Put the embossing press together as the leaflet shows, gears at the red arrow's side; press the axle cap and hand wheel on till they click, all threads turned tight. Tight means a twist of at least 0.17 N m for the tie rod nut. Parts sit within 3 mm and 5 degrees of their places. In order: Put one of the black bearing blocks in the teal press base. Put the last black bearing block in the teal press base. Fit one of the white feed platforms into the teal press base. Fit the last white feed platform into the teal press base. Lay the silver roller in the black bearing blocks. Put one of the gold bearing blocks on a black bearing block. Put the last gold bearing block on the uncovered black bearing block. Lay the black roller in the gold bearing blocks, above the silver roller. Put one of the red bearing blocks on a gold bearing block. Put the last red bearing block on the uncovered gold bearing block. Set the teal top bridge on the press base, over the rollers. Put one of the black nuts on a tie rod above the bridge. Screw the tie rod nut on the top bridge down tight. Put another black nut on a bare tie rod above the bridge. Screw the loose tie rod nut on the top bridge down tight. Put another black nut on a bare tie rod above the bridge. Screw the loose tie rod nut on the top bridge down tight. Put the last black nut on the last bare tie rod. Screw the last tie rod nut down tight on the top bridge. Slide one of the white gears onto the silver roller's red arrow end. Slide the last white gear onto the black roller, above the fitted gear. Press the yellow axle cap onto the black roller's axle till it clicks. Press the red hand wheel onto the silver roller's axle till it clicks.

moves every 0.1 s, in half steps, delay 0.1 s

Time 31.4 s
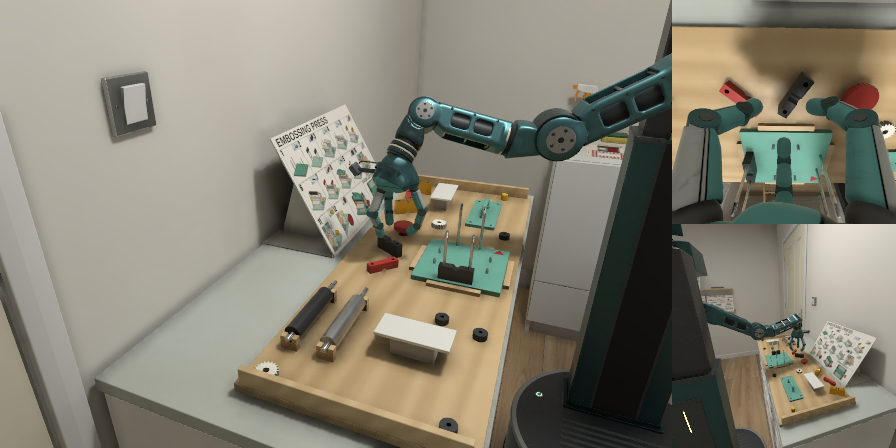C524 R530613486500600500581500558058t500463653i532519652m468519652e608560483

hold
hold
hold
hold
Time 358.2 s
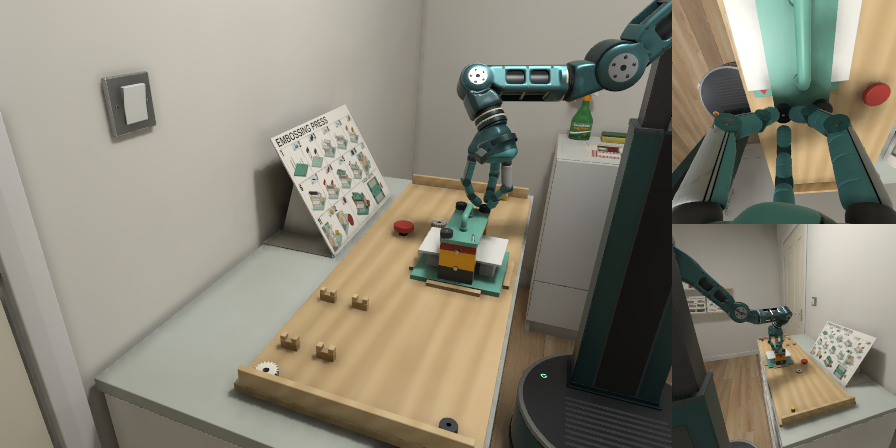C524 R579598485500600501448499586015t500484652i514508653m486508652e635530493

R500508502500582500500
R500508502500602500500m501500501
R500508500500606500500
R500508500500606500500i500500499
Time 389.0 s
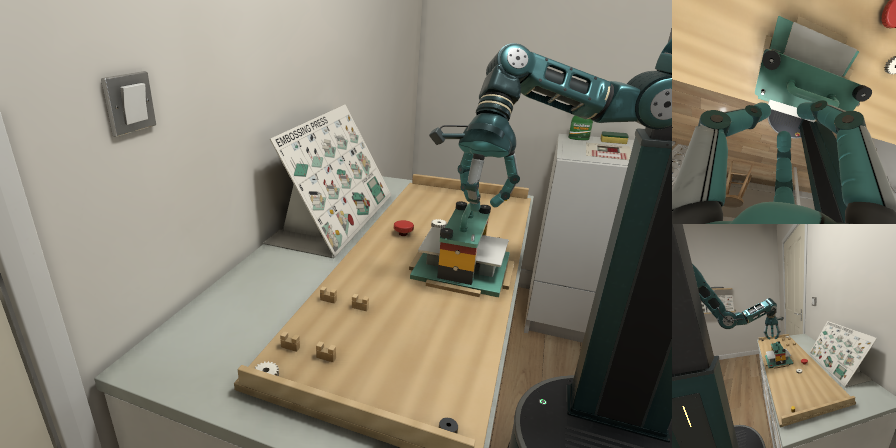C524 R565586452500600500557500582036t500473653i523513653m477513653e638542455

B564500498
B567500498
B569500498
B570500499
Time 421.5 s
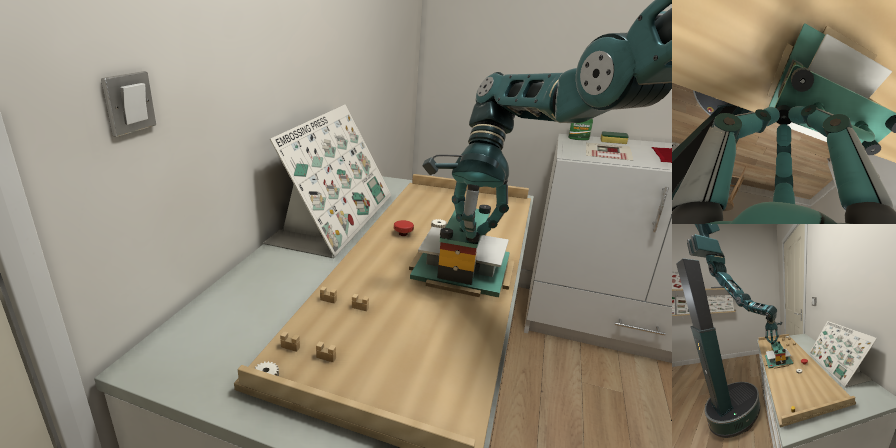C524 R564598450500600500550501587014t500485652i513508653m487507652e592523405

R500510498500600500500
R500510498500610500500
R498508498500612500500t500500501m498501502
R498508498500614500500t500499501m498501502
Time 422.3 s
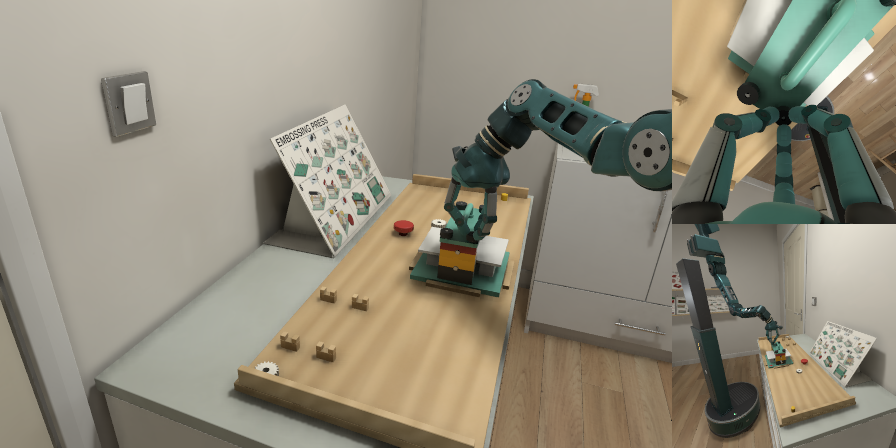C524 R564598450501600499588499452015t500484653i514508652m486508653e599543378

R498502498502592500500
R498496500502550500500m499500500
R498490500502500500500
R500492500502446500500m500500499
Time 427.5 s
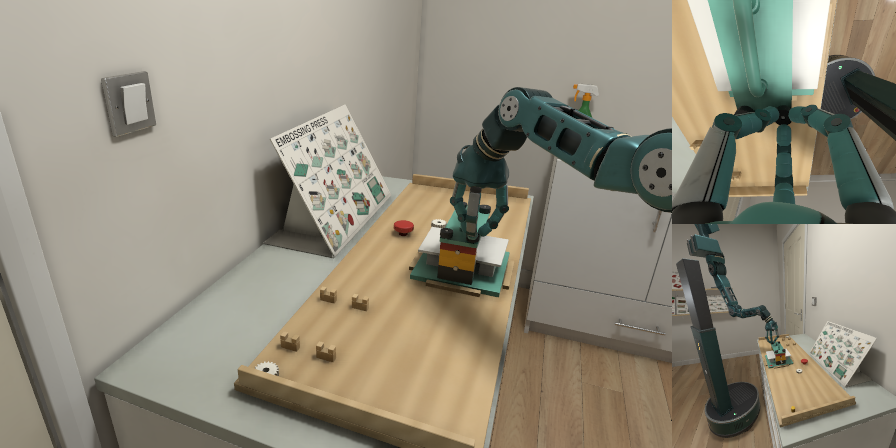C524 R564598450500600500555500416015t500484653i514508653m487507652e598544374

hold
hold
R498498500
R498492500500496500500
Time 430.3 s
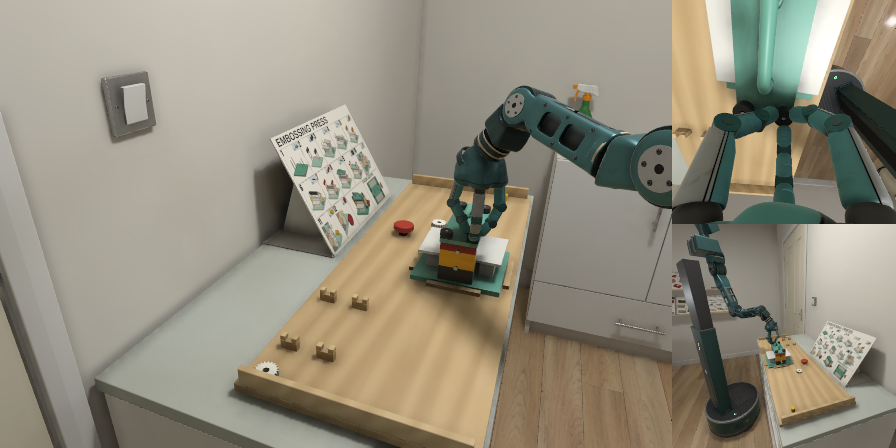C524 R564598450500600500558500419016t500483653i514508653m486508652e598544375

R498490500502476500500
R500494500500428500500
R502496500500402502500t500499501m499500501
R500498502500392502500
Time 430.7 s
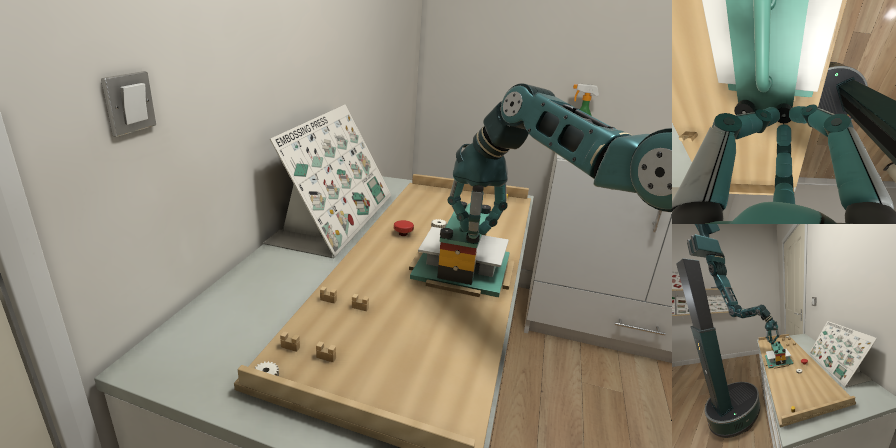C524 R564597450501600500573499431014t500485652i514508653m487507652e599544376

R500500504500390502500
R500500502500390502500
R500500502500390500500
R500498502500392500500
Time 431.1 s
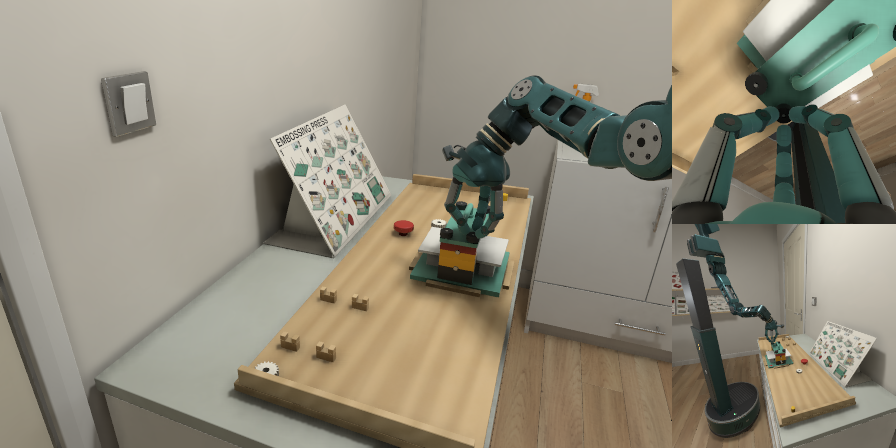C524 R564597450500600501598500518015t500484653i514508653m486508653e598535391

R500498500498392500500
R500498500498392500500
R498504500498420500500
R498512498500464500500
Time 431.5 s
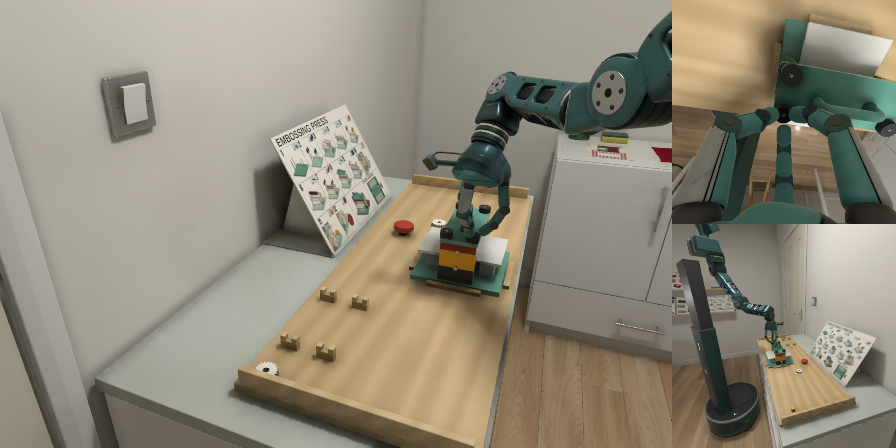C524 R564597450500600500556500583015t500484653i514508653m486508653e592522405

R500514498500520500500
R500508500500574500500
R500508500500604500500
R500508498500612500500
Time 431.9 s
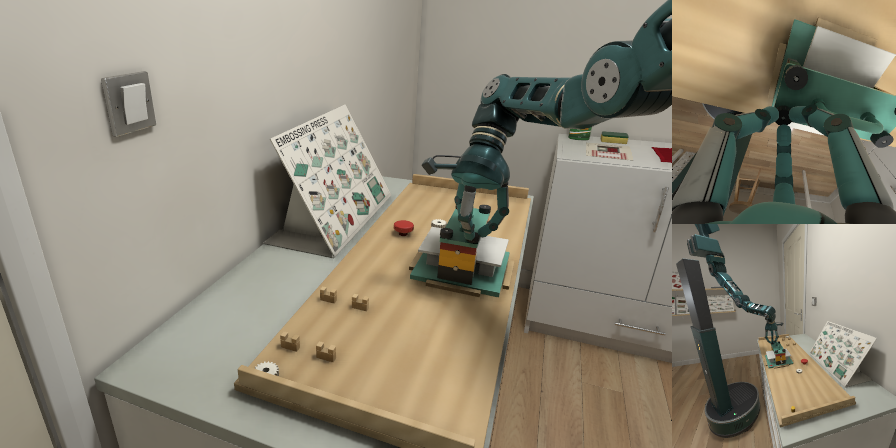C524 R564598450500600500576500565015t500484653i514508653m487508652e596530398

R498508498500612500500
R498508500502612500500t500501499
R498506498502612500500
R500506498502612502500
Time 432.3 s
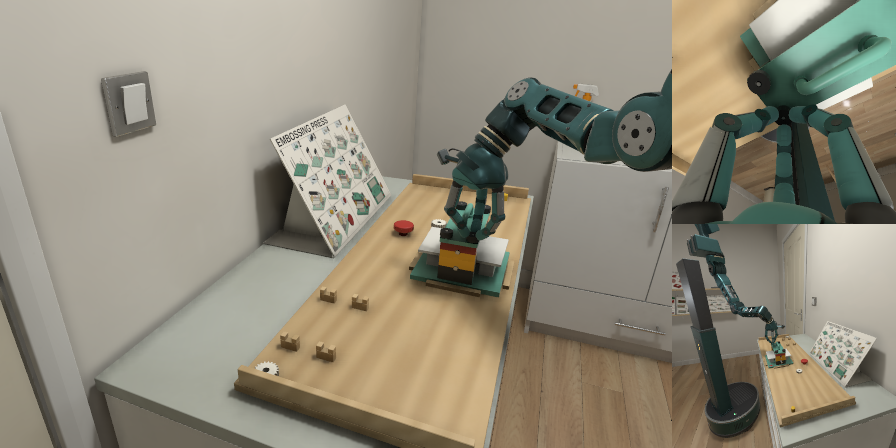C524 R564598450501600500599499488015t500484652i514508653m486508652e599540383

R498506500502612502500
R498506500502610500500
R498500500502584500500
R500492500504540500500t500501500
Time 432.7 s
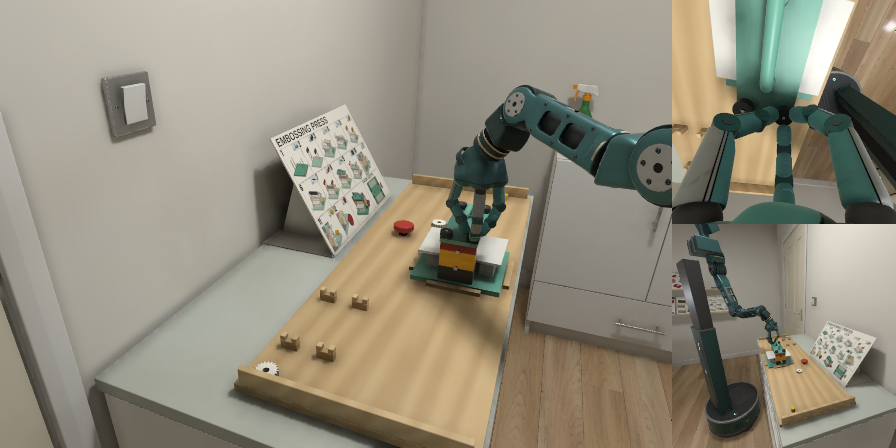C524 R564598450501600499566499425016t500484652i514508653m486508653e598544376

R500490500502488500500
R500494500500436502500
R500496502500406502500
R500498502500394500500
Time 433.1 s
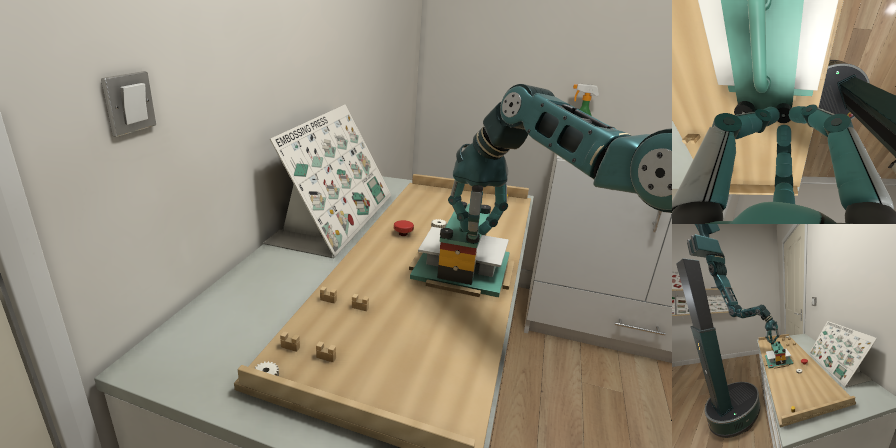C524 R564597450500600500577500436015t500485652i514508653m486508653e599543378

R500500502500390500500
R500500502500390502500
R500498502500392502500
R500498502500392502500
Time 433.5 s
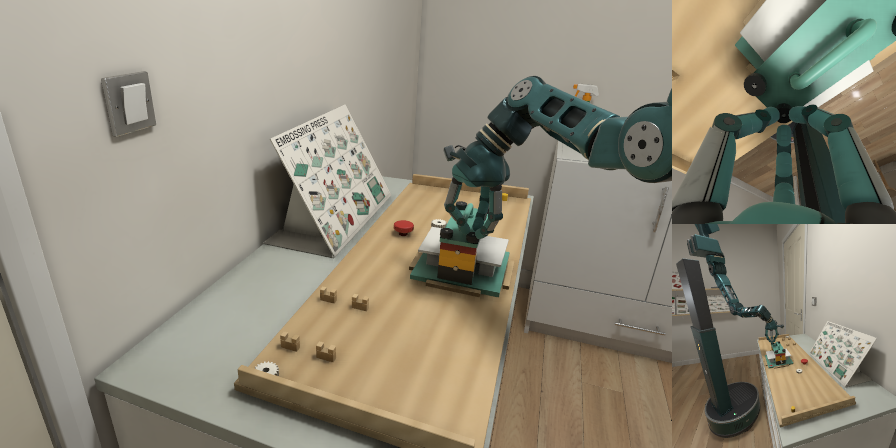C524 R564597450500600500600500503015t500485652i514508653m486508653e599538387

R500498500498390500500
R500500500498390500500
R498502500500412500500
R498510500500456500500
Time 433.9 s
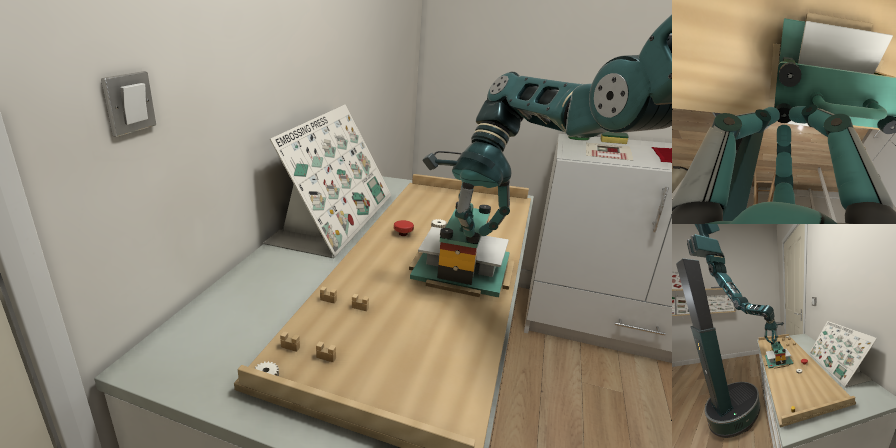C524 R564597450499600500558500581015t500485652i514508653m486508653e592523404

R500514500500510500500
R500508500500564500500
R500506498500598500500t500499501
R500508498500610500500
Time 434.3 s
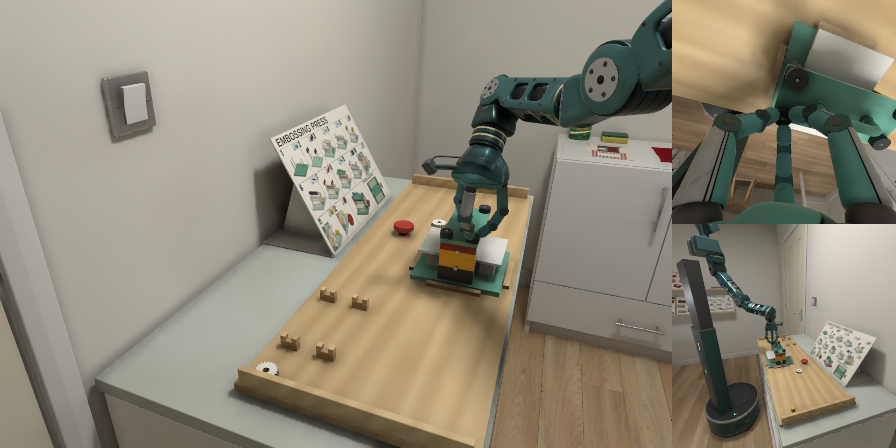C524 R564598451500600500573500568015t500484652i514508653m486508653e595529399

R500508498500612500500
R498506498500612500500
R498506498500612500500
R498506498502614502500
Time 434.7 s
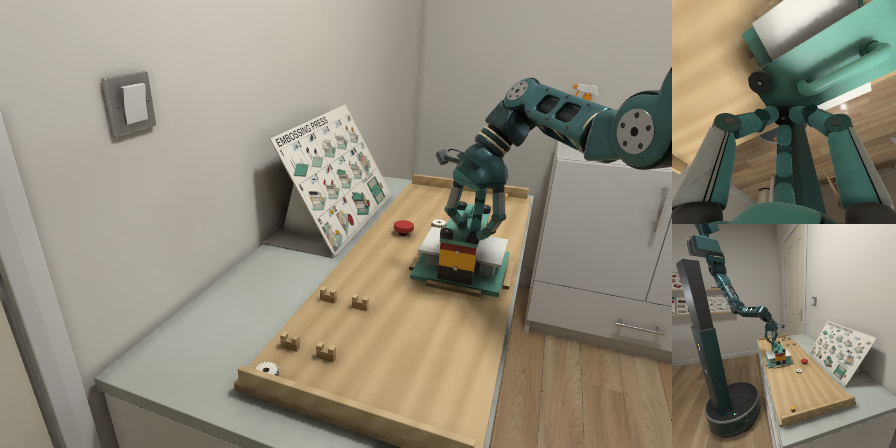C524 R564598450501600500600499492015t500484653i514508653m486508653e599540384

R498506498502612502500
R498506498502608500500
R498506500502590500500t500501500
R498506500502550500500
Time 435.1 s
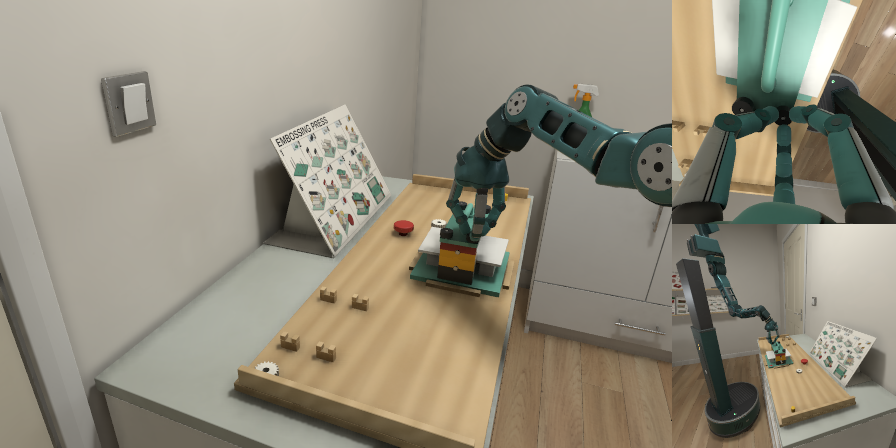C524 R564598450500600500563500423015t500484653i514508653m486508653e598544375

hold
Rt500500499m500500499
Ri499499499
R498502500
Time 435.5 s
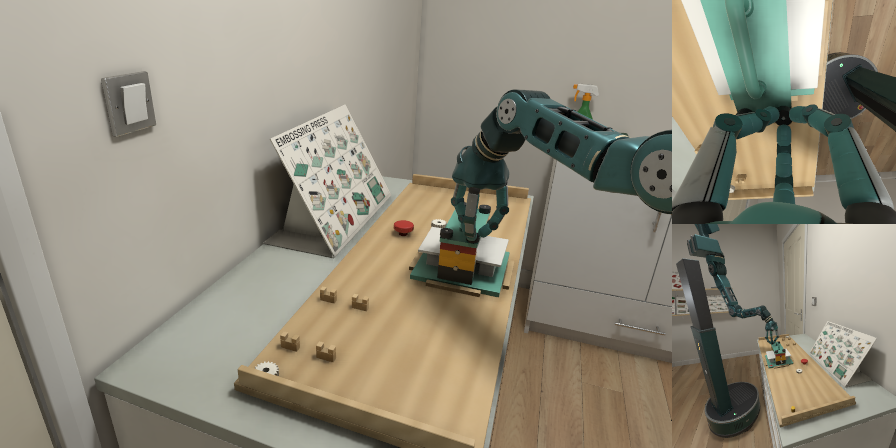C524 R564598450500600500553500415015t500484652i514508653m486508652e598544374

R498494500
R498488500500486502500m500500501
R500492500500444502500
R500496500500410500500t500500501i500500501
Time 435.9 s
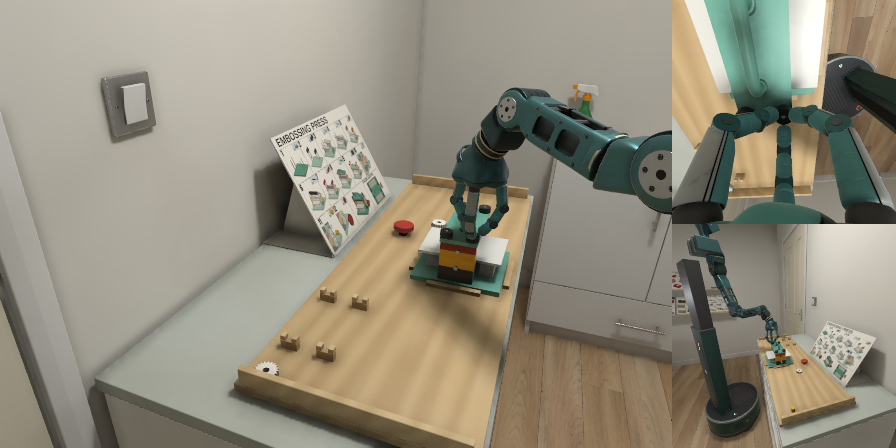C524 R564597450500600500556500417015t500484652i513508652m486508652e598544374

R500498500500396500500
R500498502500390502500
R500500504500390502500
R500500502500390502500
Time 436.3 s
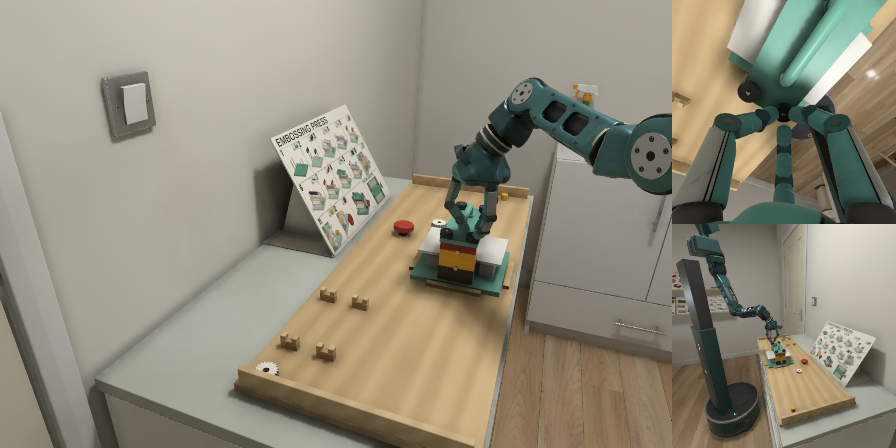C524 R564597450500600500599500488015t500484653i514508653m486508653e599539386

R500500500500390500500
R500498502500392500500
R500498502498392500500
R500502500498404500500
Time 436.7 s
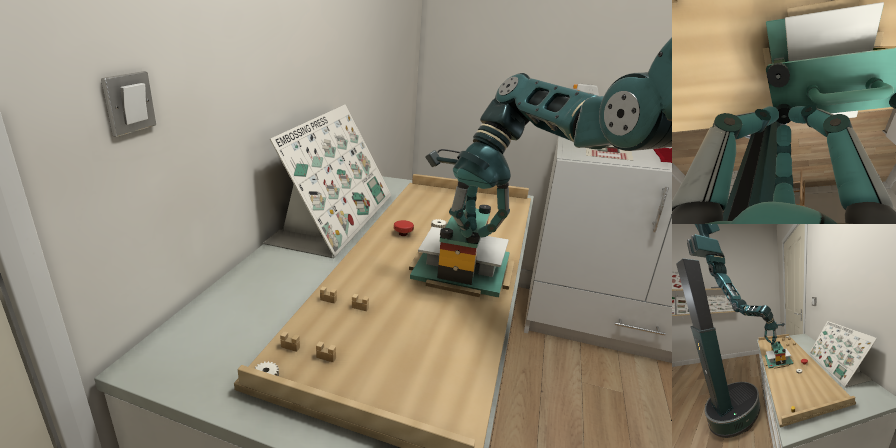C524 R564597450500600501582500558015t500484653i513508653m486508653e596531397

R498510498498446500500
R498514498500498500500
R500508500500554500500
R502508500500594500500
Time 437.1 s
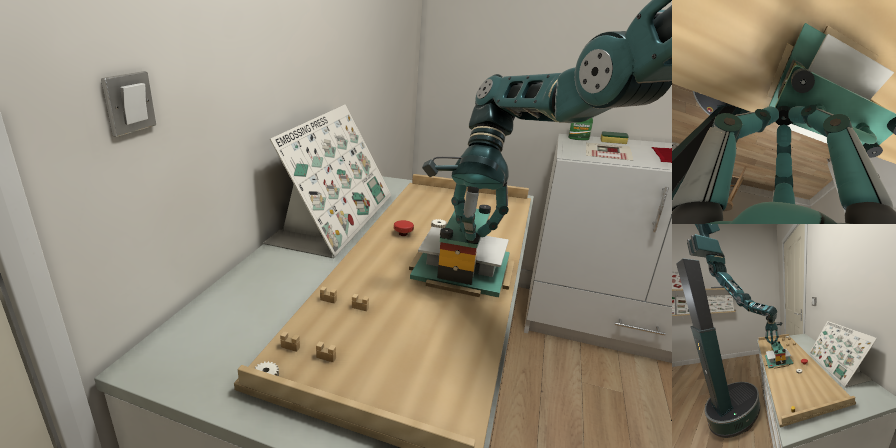C524 R564598450500600500557500582015t500484653i513508653m486508652e593525403

R500508500500608500500
R500508498500612500500t500501499i500500499
R500508498500614500500
R500506498500614500500
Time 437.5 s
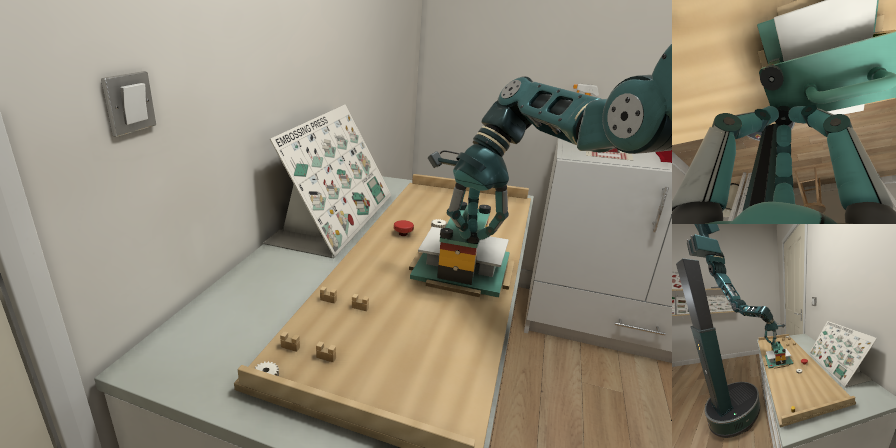C524 R564598450500600500596500528015t500484653i514508653m486508652e598535392

R500506498502612500500
R500506498502610500500
R500506498502610500500
R498506498502598500500t500502500
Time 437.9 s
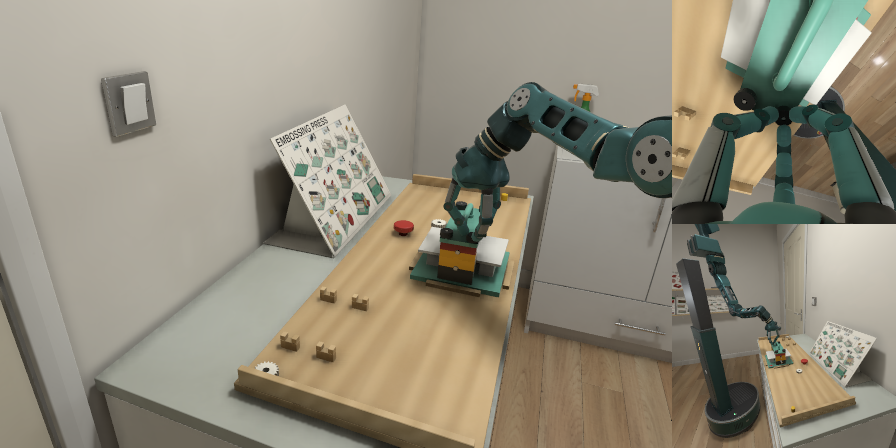C524 R564599450501600499579499439016t500483652i514508652m486508652e599543377

R498504500504558502500
hold
R500504500502504500500
R500504498500502500500i499499500
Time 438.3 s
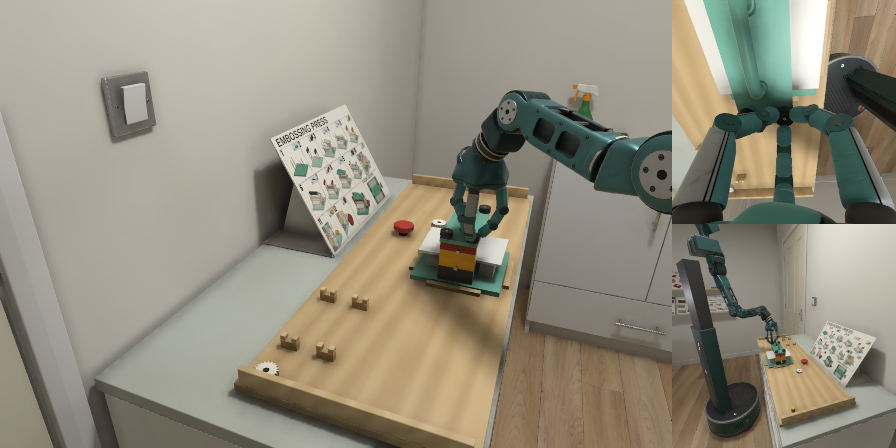C524 R564599450500600501553501415016t500484652i514508652m486508653e598544374

Rm501499500
R500502500t500497500i502501500m498501500
R500496498t500490500i508504500m492505500
R500490498500494500500t500489500i509505500m491505500
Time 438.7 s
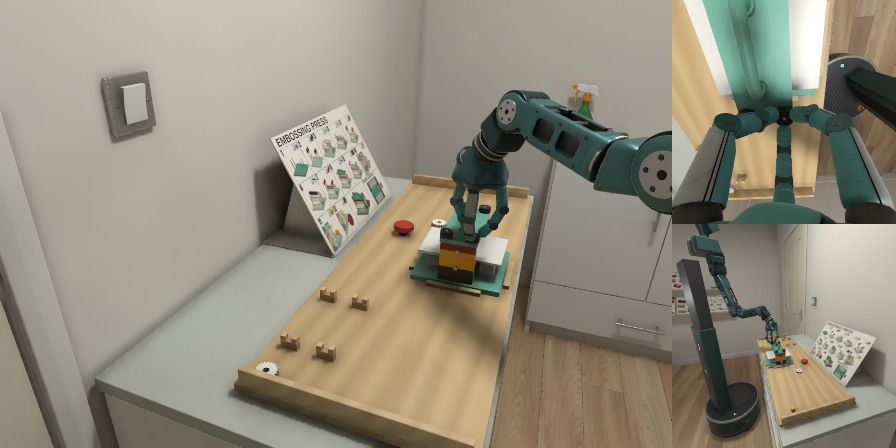C524 R564598450500600501553500415018t500483652i515509652m485509653e598544374

R500490500500460500500t500492500i506504500m493504500
R500496500500426500500t500498500i502501500m498501500
R500498502500412502500t500501500
R500498502500408502500
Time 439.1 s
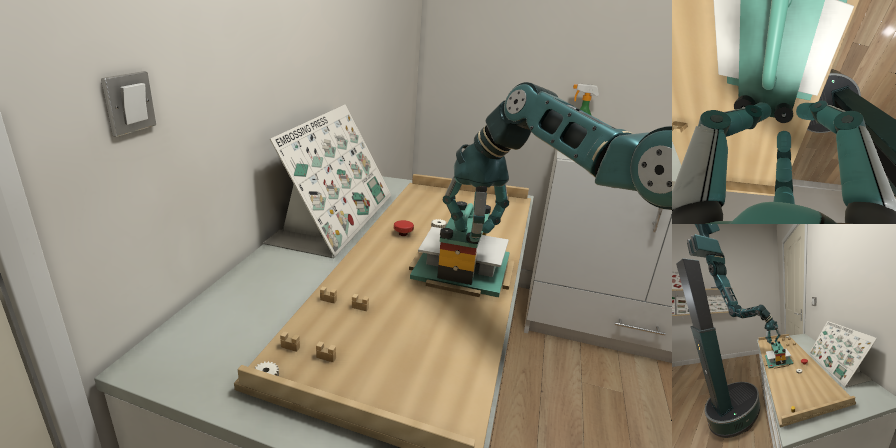C524 R564597450500600500585500448035t500474652i522513652m478513653e599543378

R500500502500408500500
R500500502500410500500
R500500502500410500500
R500502500498418500500
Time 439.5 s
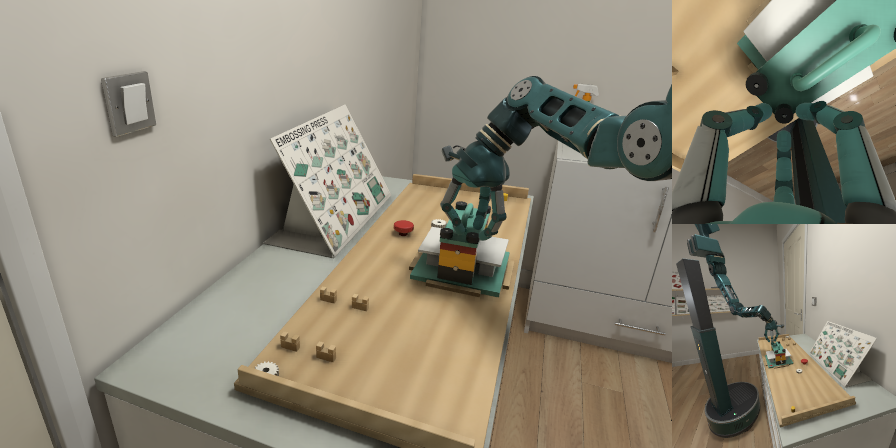C524 R564597450500600501600500506034t500475652i522513652m478513653e599539386

R500512500498452502500
R500520500500484502500
R502516500
R500506500
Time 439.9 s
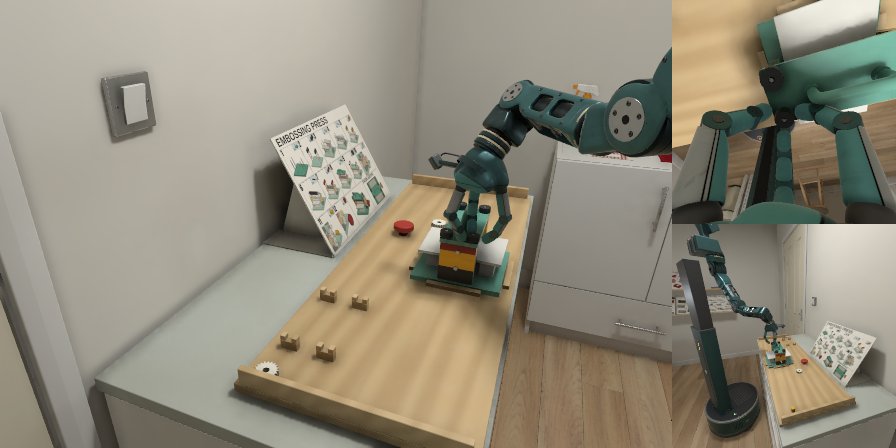C524 R564600450499600500593501536033t500475652i521512652m478513653e597534393

hold
hold
Ri501501501
Rm501500500
Rt500506500i496498501m506497500
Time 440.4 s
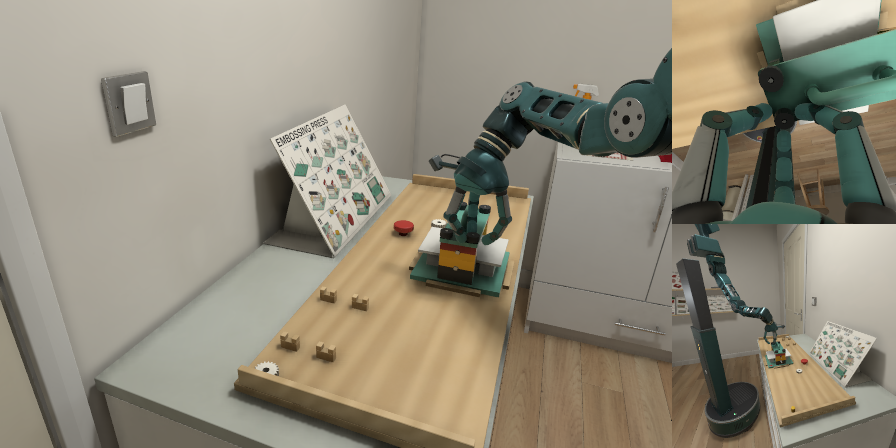C524 R564600450499600500593501536033t500475652i521512652m478513653e597534393

Rt500510500m509495500
Rt500505500i495497500m505497500
Rt500505500i494497499m505497500
Rt500505498i493496497m507496497
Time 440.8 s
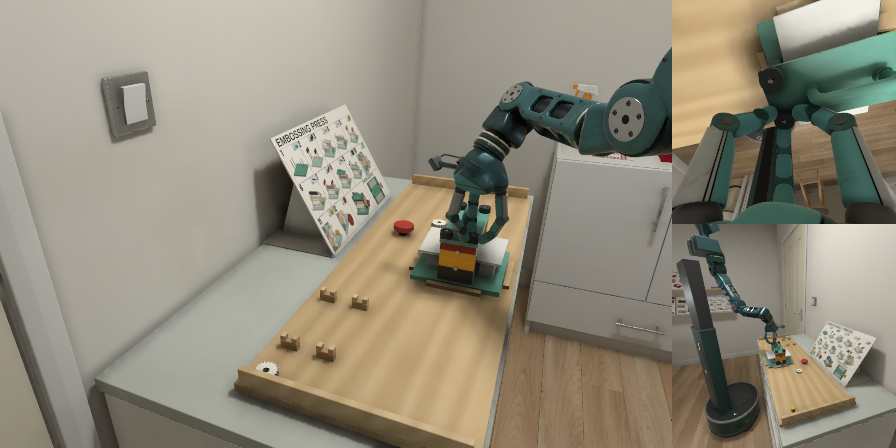C524 R564600450499600500593501536020t500482653i516509653m484509653e597534393

Rt500513494i484491491m517490490
Rt500514492i482490489m519489488
Rt500512494i484491491m516490490
R500498500500520500500i485491492
R500498500500550500500t500512494i484491491
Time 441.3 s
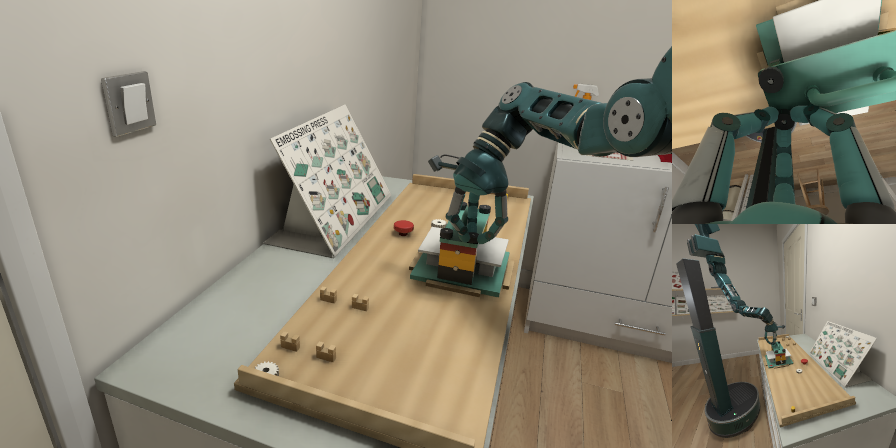C524 R564600450499600500595501530017t500484652i515509652m485509652e598535392

R500498500500566500500m517490490
R500500500500572500500
R500500498500572500500t500514493i483490490m519489488
R500498498502572500500t500513493i484491490m517489489
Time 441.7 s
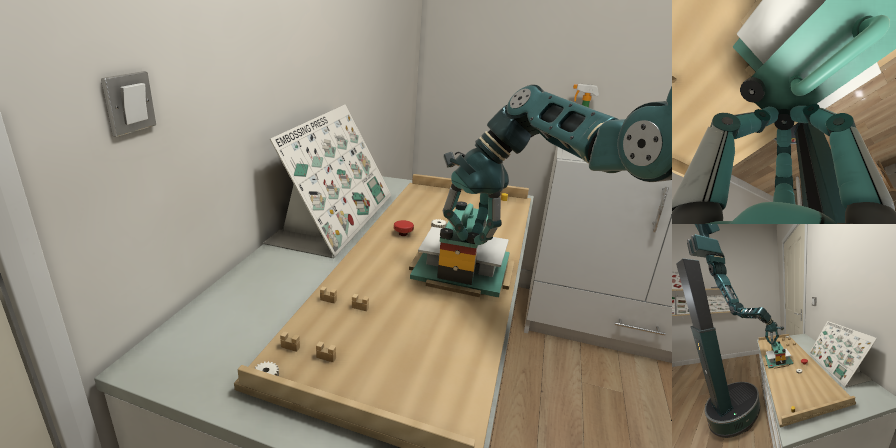C524 R564600450500600500598500478017t500484652i515509652m485508652e599540383

R500498498502572500500t500514493i483490490m518489489
R500498498500572500500t500516491i480488487m521487486
R500498498500572500500t500518490i477487485m524486484
R500498498500572500500t500516491i480488487m521487486
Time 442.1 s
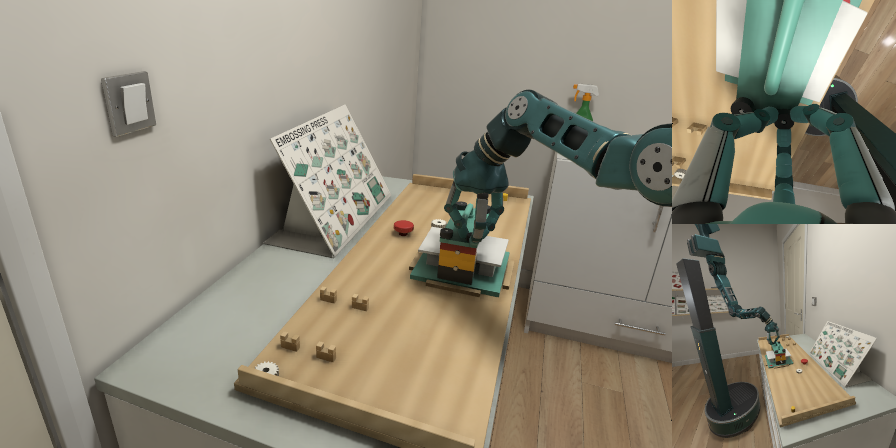C524 R564600450500600500571500430017t500484652i515509652m485508652e599544376

R500498500502552500500t500519490i477487485m524485483
R498498500502522500500t500520489i476486484m525484482
R498498498500506498500t500513493i483490490m518488488
Rt500514492i482489489m520487487
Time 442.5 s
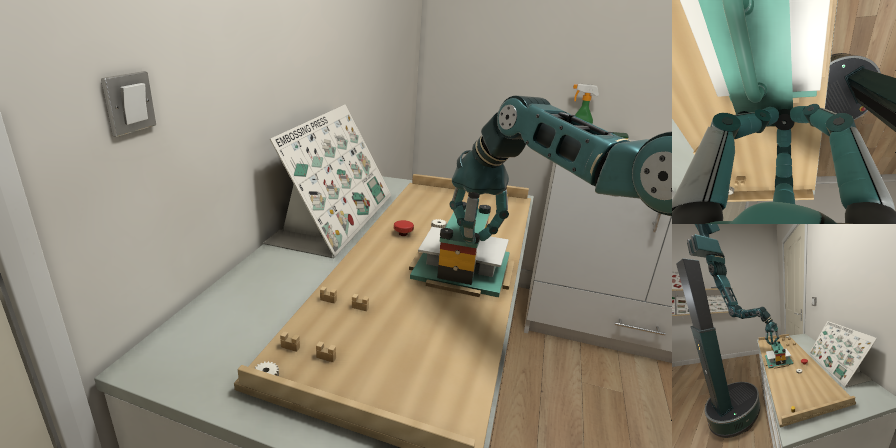C524 R564600450500600501553501415017t500484652i515509652m485508652e598545374

R500498500t500513493i483490490m518488488
Rm517489489
Rt500506497i492495496m509494495
Rt500499500i500500501m501500500
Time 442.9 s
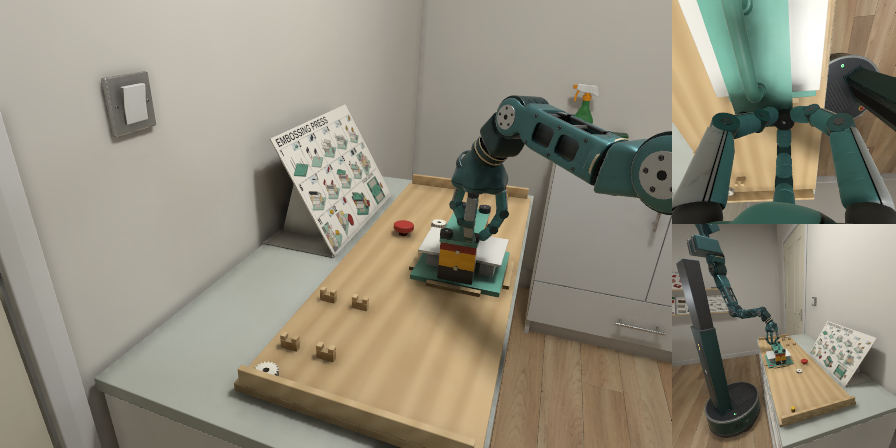C524 R564601450500600501553500415017t500484651i515509652m485509652e598544374

Ri501500500m499500500
Rt500499500i501501500m499501500
Rt500498500i501501499m499501499
Rt500497500i502501499m498501499
Rt500494500i505503499m494503499
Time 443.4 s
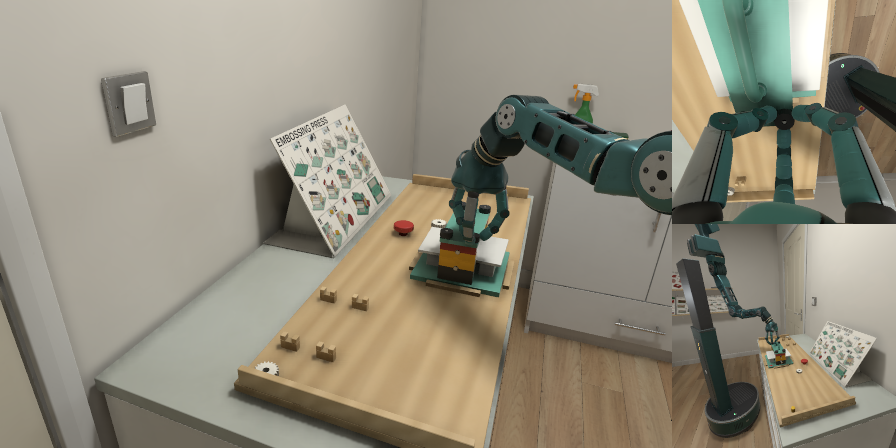C524 R564600451500600501553500415023t500481652i517510652m483510652e598544374

Ri504503500m495503500
hold
hold
R500500498500476500500
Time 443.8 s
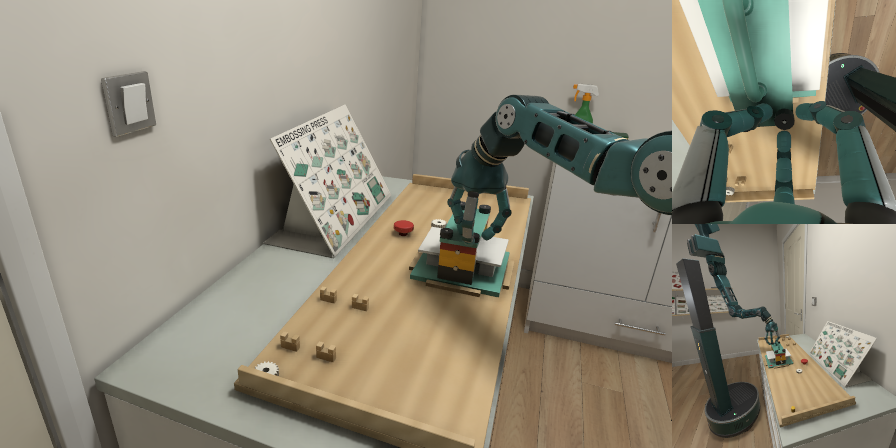C524 R564600450500600501553500415033t500475652i522512652m478513652e598544374

R500500498500438500500
R502500500500416500500
R500500502500410500500
R500500502498410500500
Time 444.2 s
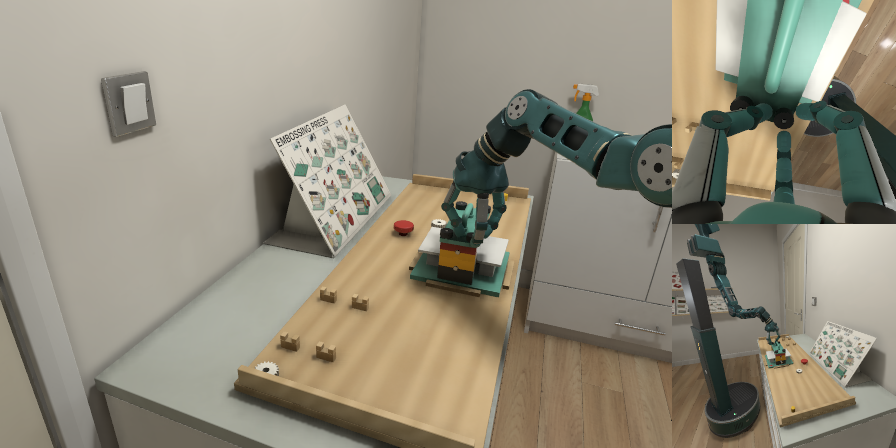C524 R564600450500600501590500456033t500475652i522513652m478513652e599543379

R500500502498410502500
R500500502500410502500
R500498500500410500500
R500498500500434500500t500499501
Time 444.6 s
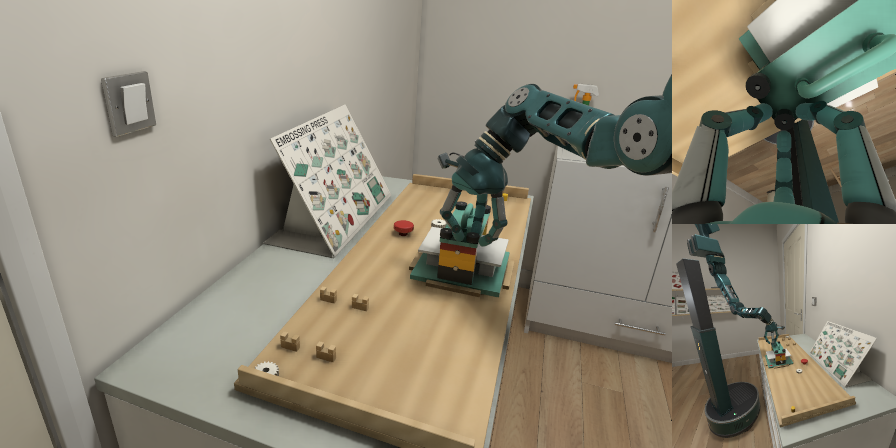C524 R564600450500600500597500523033t500475652i522513652m478513652e598536390

R500498500500472502500
R500500500498494500500
hold
hold
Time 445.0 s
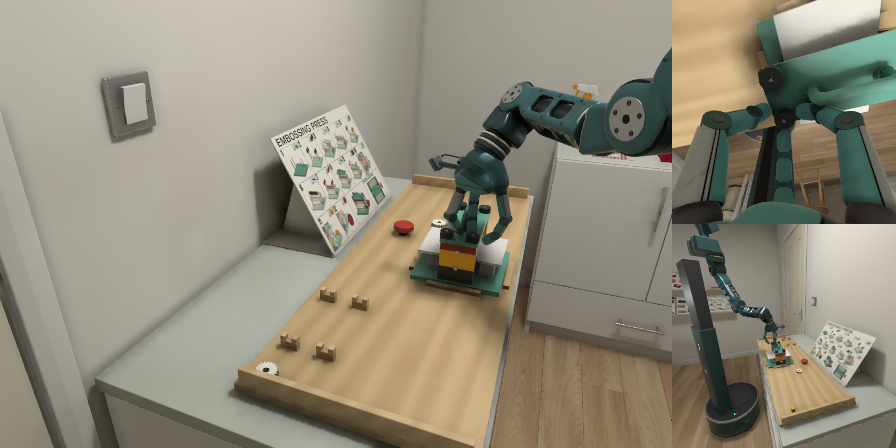C524 R564600450499600500593501536034t500474653i522512652m478513652e597534393

Rt500501500
Rt500507500i496497501m504497501
Rt500511500i491495501m509495501
Rt500506499m509495500
R500500500t500505499m505497499
